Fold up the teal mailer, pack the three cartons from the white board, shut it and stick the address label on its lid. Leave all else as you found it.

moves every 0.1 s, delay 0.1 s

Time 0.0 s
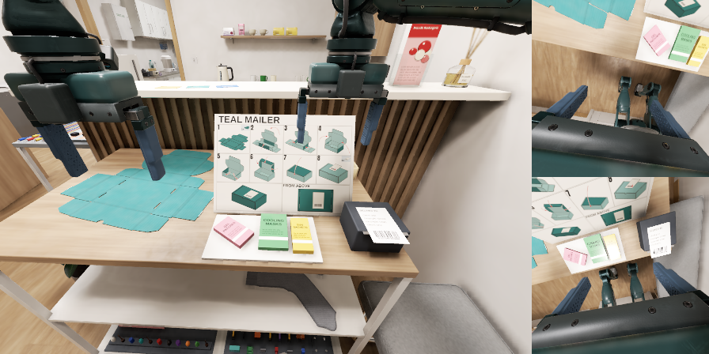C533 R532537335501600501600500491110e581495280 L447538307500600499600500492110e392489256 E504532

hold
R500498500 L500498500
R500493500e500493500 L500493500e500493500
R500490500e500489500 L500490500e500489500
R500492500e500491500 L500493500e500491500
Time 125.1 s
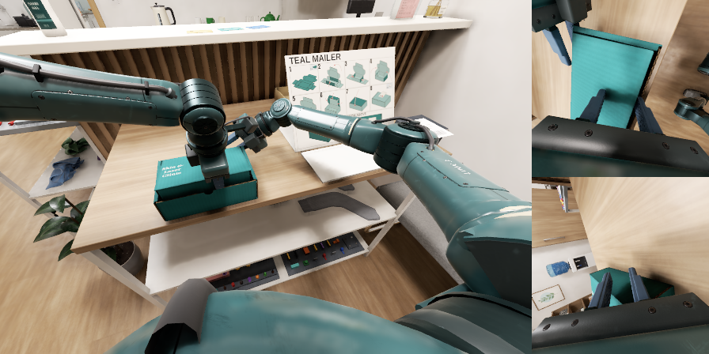C544 R466592371416554490552584517030e565556323 L470583333489594533530535411052e413510280 E482544

L505508486
L502514493
L501518497
L500518500
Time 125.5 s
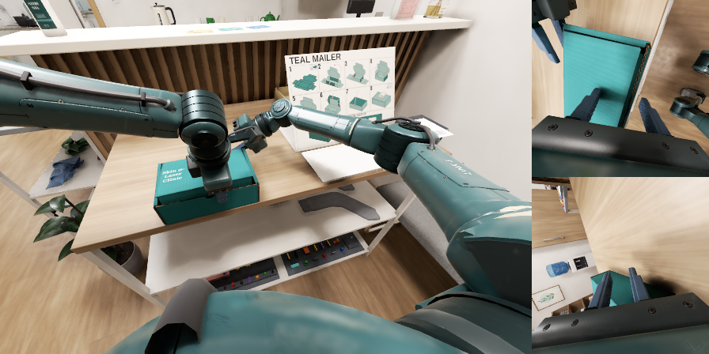C544 R466592371416554491552584517030e565556323 L472585327489594533529535411073e413510279 E482544

L500515501
L500509501
L500503500
L500496500e501494498
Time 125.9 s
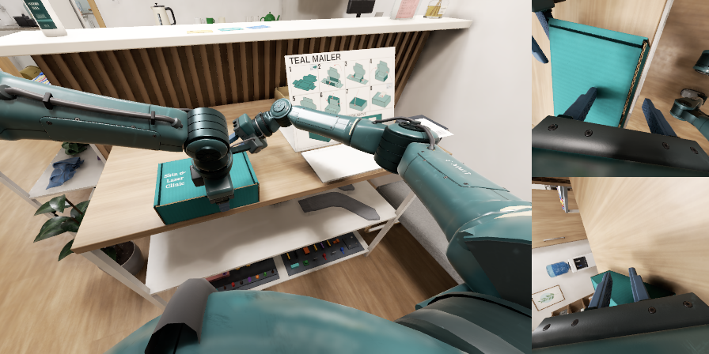C544 R466592371416554491552584517030e565556324 L472590327489594533529535411081e413513281 E482544

L500487500
L500480500
L500480500
L500488501
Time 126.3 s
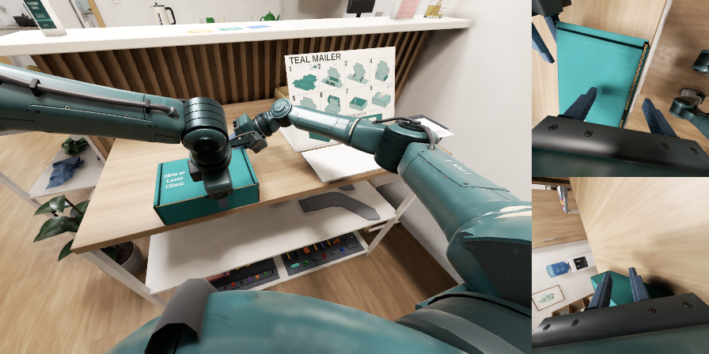C544 R466592371416554491552584517030e565556323 L472586327490594533529534411080e413510279 E482544

hold
hold
hold
R517487506504504496500 L495497501499496497460
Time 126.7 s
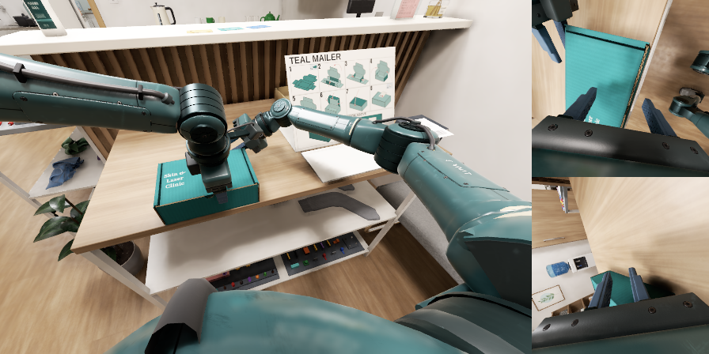C544 R466592371416554491552584517030e565556323 L472583327490594533529534411080e413509279 E482544

R534475511508507492500 L491493503497491493460
R544468513510508491500 L489491503496489491460
R544471511509508491500 L489492503496490491460
R547474507507511491500e539469487 L489492504496490491468
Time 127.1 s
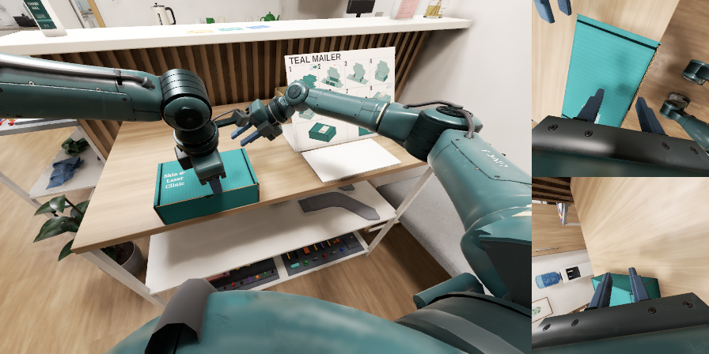C544 R480582375422562505562576520030e576548322 L469580328495596528543527414052e409510277 E482544

R549478500506513491500 L490492504496489491500
R550484494504515492500 L490492503496489492500
R551488490502516493500 L489491504497490491500
R551489488502517493500 L490492504497490491500
